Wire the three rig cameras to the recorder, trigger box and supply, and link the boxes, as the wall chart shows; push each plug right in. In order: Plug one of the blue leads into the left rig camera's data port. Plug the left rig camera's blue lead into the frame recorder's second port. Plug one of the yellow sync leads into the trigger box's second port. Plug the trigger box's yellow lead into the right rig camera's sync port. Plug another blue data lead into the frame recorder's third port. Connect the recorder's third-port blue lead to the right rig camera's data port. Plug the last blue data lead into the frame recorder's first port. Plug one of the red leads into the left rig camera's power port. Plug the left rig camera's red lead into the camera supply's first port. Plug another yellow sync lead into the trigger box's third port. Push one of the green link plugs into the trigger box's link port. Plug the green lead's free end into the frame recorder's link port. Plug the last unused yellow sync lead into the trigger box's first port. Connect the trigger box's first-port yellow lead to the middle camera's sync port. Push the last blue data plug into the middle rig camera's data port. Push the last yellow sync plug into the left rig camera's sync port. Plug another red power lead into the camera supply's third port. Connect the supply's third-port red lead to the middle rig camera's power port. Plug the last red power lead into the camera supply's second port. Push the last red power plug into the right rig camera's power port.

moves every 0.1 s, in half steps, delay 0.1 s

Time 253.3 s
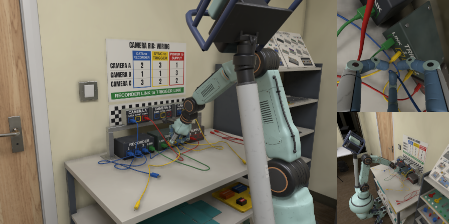C512 R506600551466582546546472584018t500483633i515509633m485509633e577503464

R520466468
R525458457501498498500
R515462442499486493500
R499472428496472486500
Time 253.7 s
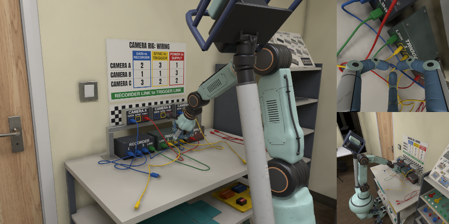C512 R510593544466582546545471584018t500483633i515509633m485509633e583501457

R482484414493456480500
R471494405490444476500
R466498402491438479500
R464498401490438481500
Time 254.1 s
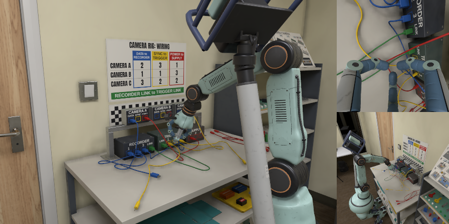C512 R506589523465589530507471595018t500483633i515509633m485509633e589499451

R465498404491438483500
R465500404490434485500
R465500407488434489500
R464500409489434491500
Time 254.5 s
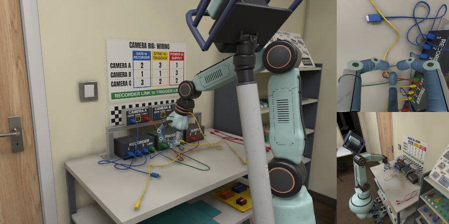C512 R499589502467594509460478589018t500483633i515509633m485509633e590499452

R466502410489434496500
R467502412488436498500
R468502411487434499500
R465502411487434502500
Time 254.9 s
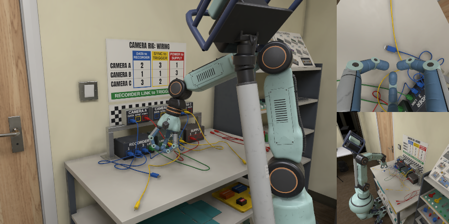C512 R492589481472595487422486561018t500483633i515509633m485509633e586500456

R467508412485434506500
R466514414484434507500
R468516415485436510500
R468518418484438512500
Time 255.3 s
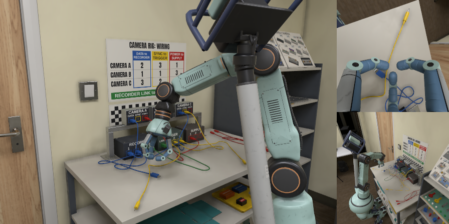C512 R486590464479592468404486524018t500483633i515509633m485509633e578502459

R468520418482438515500
R470522423482442515500
R475526438484454512500
R483530458489470507500
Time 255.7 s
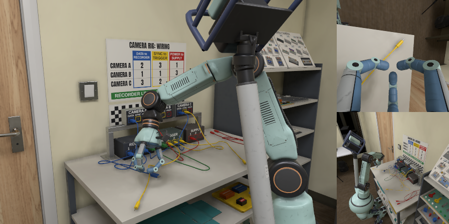C512 R479595444490585449405476478018t500483633i515509633m485509633e566506461

R491526479493486505500
R497520494
R500512500499500502500
hold
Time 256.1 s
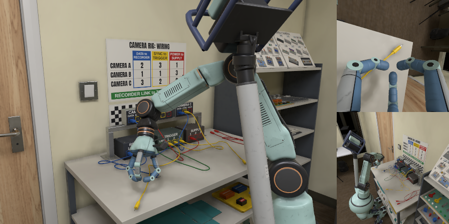C512 R478599440493583444409472470018t500483633i515509633m485509633e559508462

hold
hold
R500506491
R499514481
R499526469
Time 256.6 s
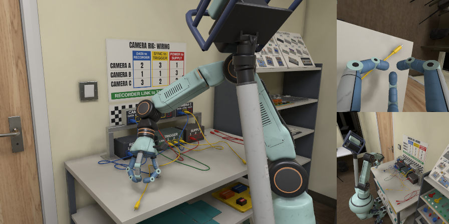C512 R478601439493583444409472470018t500483633i515509633m485509633e559508462

R500534463
R499534465
R501534470
R501528482500502500500
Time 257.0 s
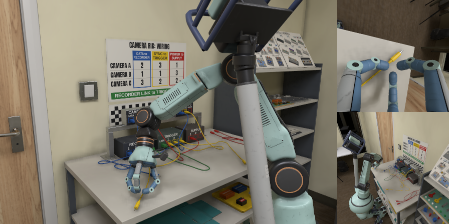C512 R477607432493583444409472470018t500483633i515509633m485509633e556509461

R500524491
R499516497
R498510499
hold
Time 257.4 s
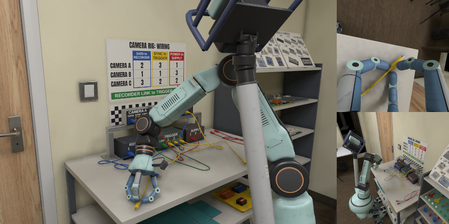C512 R477612429493583444409472471018t500483633i515509633m485509633e554510460

hold
hold
Rt500504501i495498500m504497500
hold
Rt500505500i495497500m504497500
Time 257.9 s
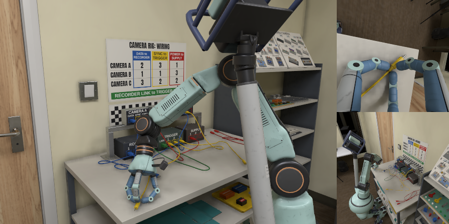C512 R477613429493583445408473471014t500485633i513508633m487508633e554511460

Rt500505500i500499500m504497500
Rt500505500m505497500
Rt500500499m505497500
Rt500502498i496498498m503498497
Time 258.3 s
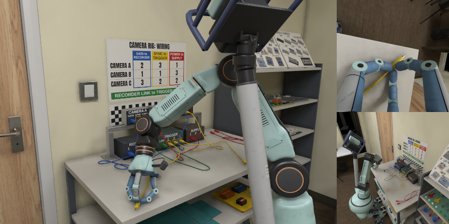C512 R477613429492583444409472471007t500490633i513507633m492505634e554511460

Rt500504497i493497496m505496495
hold
R500504500t500505497i494497497
R500506500i495497498m506496495
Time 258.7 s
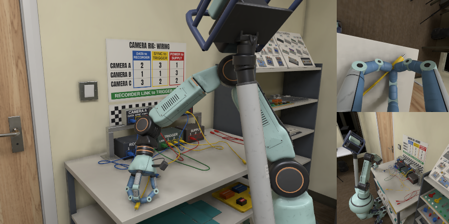C512 R477613429492583444409472471005t500489633i510506630m492505633e554511460

Rt500506497i495497498
hold
hold
R498506499
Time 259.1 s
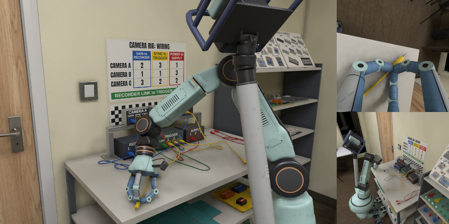C512 R477613429493583445409472471002t500491633i507504629m493506633e554511460

hold
R498504499
R498500499i497499500m506494495
R499494497
R499486497
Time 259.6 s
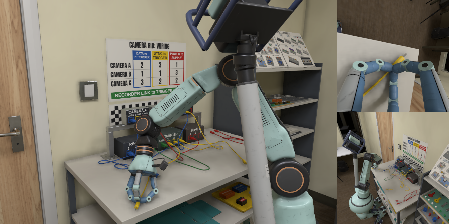C512 R477613429493583445409472471002t500491633i507504629m493506633e554511460

R500476500t500504498i499500501m505495496
R501468503
R500468500t500504497
R501474498i499499500
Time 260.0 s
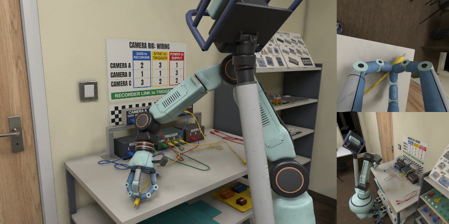C512 R477608429492583445409472471002t500491633i506504630m492506634e556509460

R500484500
hold
hold
hold
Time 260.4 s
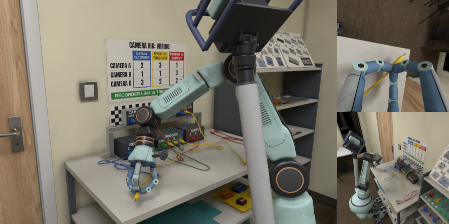C512 R477604429492583445409472471001t500491633i506504630m492506634e558508460

R500488500
R502472505501502498500
R504454521504514498500
R510438540507526495500
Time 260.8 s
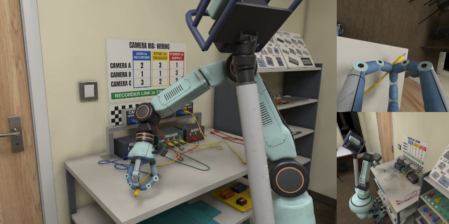C512 R477602430493583445408473471001t500491633i506504630m492506634e559508460

R517426560509540492500
R518424574510550490500
R518424582510556490500t500505497i498499499m507494495
R518424582512556491500t500506496i497499498m507494494
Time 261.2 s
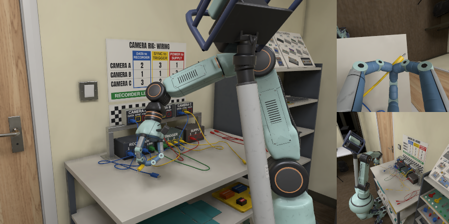C512 R481584445481588455402480502001t500491633i506504630m492506634e573503459

R519424584511558493500i497498498m508494494
R519428584510558494500
R520442590509558496500
R521458597509560496500
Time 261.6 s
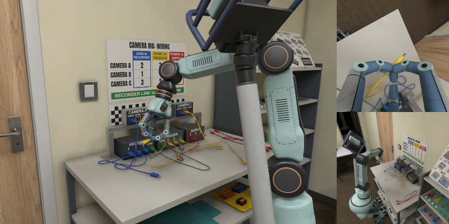C512 R484568463470591473411483542001t500491633i506503630m493506634e586500457

R521480604508560498500
R521496609507558499500
R522500611506558501500
R523502610507558504500
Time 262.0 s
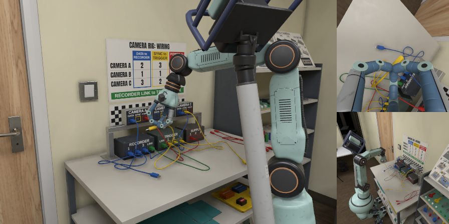C512 R489564484463593490433481572001t500491633i506503630m493506634e591500454

R523502610508558507500
R524502612507558508500
R524502612507556508500
R523502614507558511500
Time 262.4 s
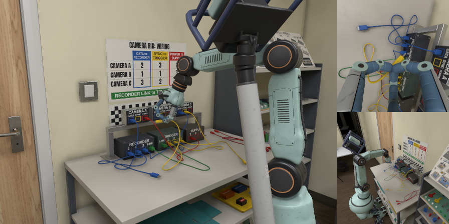C512 R495564512459590513476476594001t500491633i506503630m493506634e591499452

R521502613509556512500
R523502614508556514500
R521502613509554517500
R519504608509550517500
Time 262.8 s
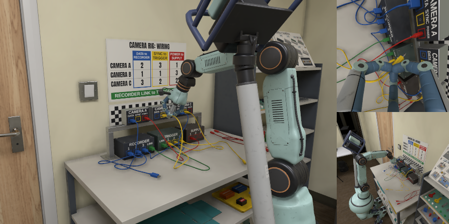C512 R500564537460585534519471594001t500491633i506503630m493506634e587500453

R511508587506540513500
R503514568506528510500
R493522544504514505500
R487524527
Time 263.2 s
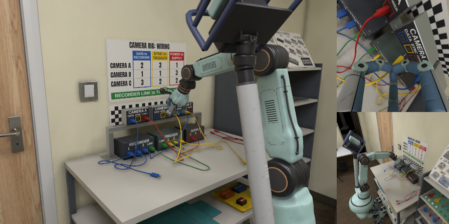C512 R502566555463581547544471585001t500491633i506503630m493506634e582501459

R488520516i498499499m507494494
R492512509t500505497i499499500m506495495
R495506504502500501500
hold
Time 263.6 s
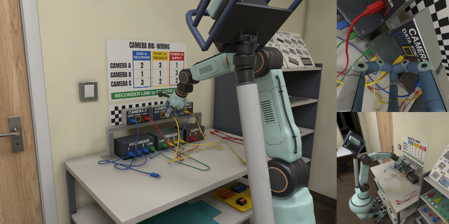C512 R500569558464580547545470584001t500491633i506503630m493506634e578503462

hold
hold
R498504508
R494506515498502499500
R495504513
